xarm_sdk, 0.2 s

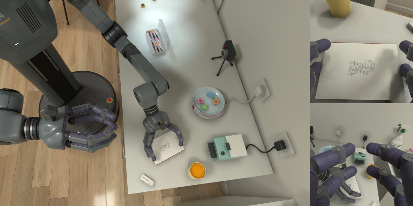R 651 -86 1122, 71 67 -21, 71 -67 23, 17, tips 22 -19 176, 22 18 176, -22 18 176, -22 -18 176. L 787 34 781, 69 -31 -65, -41 -91 0, 114, tips 22 73 178, 22 -61 177, -22 -81 176, -22 82 176. Camera 849 -149 1664, -24 33 -91, 79 61 1
right.set_servo_cartesian([651.5, -86.0, 1122.4, 133.2, -71.8, 91.7])
right.set_gripper_position(97)
right.move_thumb(22.1, -18.6, 175.7)
right.move_index(22.1, 17.8, 175.7)
right.move_middle(-22.1, 18.1, 175.8)
right.move_ring(-22.1, -18.0, 175.8)
left.set_servo_cartesian([786.7, 34.5, 781.3, -180.0, -49.3, -24.5])
left.set_gripper_position(641)
left.move_thumb(22.1, 72.5, 177.6)
left.move_index(22.1, -60.7, 177.2)
left.move_middle(-22.1, -80.9, 175.9)
left.move_ring(-22.1, 81.9, 176.0)

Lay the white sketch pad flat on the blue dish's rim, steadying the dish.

right.set_servo_cartesian([651.8, -86.0, 1122.3, 133.3, -71.8, 91.7])
right.set_gripper_position(99)
right.move_thumb(22.1, -18.5, 175.7)
right.move_index(22.1, 18.3, 175.3)
right.move_middle(-22.1, 18.9, 175.6)
right.move_ring(-22.1, -18.9, 175.6)
left.set_servo_cartesian([786.8, 34.4, 784.1, -180.0, -49.2, -24.5])
left.set_gripper_position(632)
left.move_thumb(22.1, 72.3, 177.5)
left.move_index(22.1, -59.6, 177.2)
left.move_middle(-22.1, -69.4, 178.6)
left.move_ring(-22.1, 70.6, 178.7)
